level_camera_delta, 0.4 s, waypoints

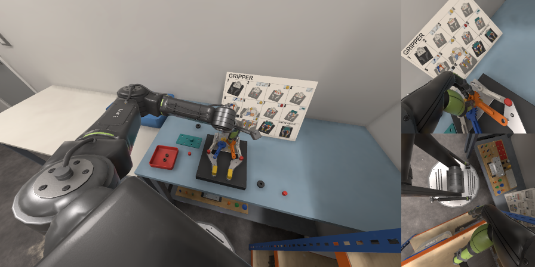R 201 669 -231, 18 76 -63, -23 65 72, 96, tips 15 -12 123, 21 106 124, 4 106 125, -13 107 122, -28 104 102. L 141 472 376, 1 100 0, -55 0 -83, 7, tips 15 -33 124, 24 -56 126, 6 -55 125, -10 -43 56, -22 -42 51. Base. Head 33 49. Camera 1424, 0 76 65, 100 0 0

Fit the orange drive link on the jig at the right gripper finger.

R500500500500500500500 L501501499500500500493t501491498i499506498m500503498r500500500l500500500 B500500500 E500500
